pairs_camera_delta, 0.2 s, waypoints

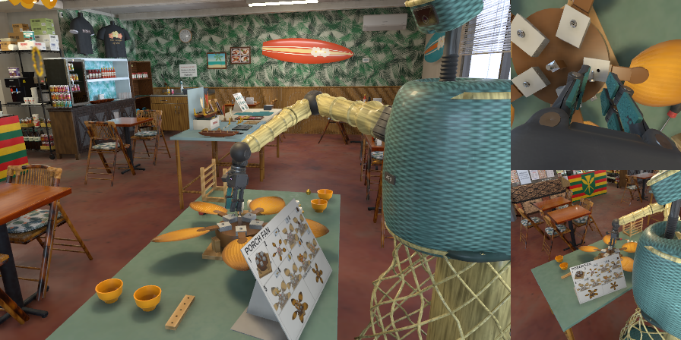R -93 152 1559, -14 97 18, -53 -22 82, 30. Base. Camera 1491, -2 -96 -27

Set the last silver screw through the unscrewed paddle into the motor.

position x=+0 y=-35 z=-9 rotation rx=+0.0 ry=+0.1 rz=+0.0 | base forward=+0 left=+0 turn_left=+0.0
